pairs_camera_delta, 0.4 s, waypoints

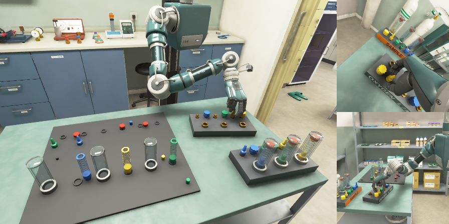R 292 0 793, -6 85 53, 25 52 -81, 31, tips 15 24 124, 24 70 126, 6 70 125, -10 40 64, -21 39 58. Base. Camera 501, 4 -82 -57

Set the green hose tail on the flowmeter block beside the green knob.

position x=-4 y=-30 z=-24 rotation rx=-0.1 ry=+0.0 rz=-0.1 grip=+5 thumb thumb_x=+0 thumb_y=-4 thumb_z=+0 index index_x=+0 index_y=+2 index_z=+0 middle middle_x=+0 middle_y=+1 middle_z=+0 ring ring_x=+0 ring_y=+0 ring_z=+2 little little_x=+0 little_y=+0 little_z=+2 | base forward=+0 left=+0 turn_left=+0.0
